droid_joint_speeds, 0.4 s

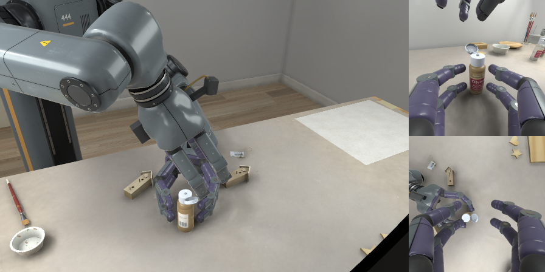R joints -45 115 40 76 -53 69 -140, 704 -413 173, 28 31 -91, 74 -67 0, 60, tips 22 -39 176, 22 39 176, -22 39 176, -22 -39 176. L joints 49 1 -68 63 -78 17 -148, 665 -390 44, 33 -92 -22, -94 -34 1, 46, tips 22 32 176, 22 -32 176, -22 -31 176, -22 31 176. Torso joints 461. Camera 863 -843 525, -29 80 -52, 94 35 2

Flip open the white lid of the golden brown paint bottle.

[0.33, -0.18, -0.03, 0.26, -0.18, 0.18, 0.20, 0.60, 0.000, 0.000, 0.000, 0.000, 0.000, 0.000, 0.000, 0.000, 0.000, 0.000, 0.000, 0.000, 0.01, 0.06, -0.02, 0.07, -0.02, -0.01, 0.05, 0.62, 0.000, 0.003, 0.000, 0.000, -0.002, 0.000, 0.000, -0.004, 0.000, 0.000, 0.000, 0.000, 0.000]
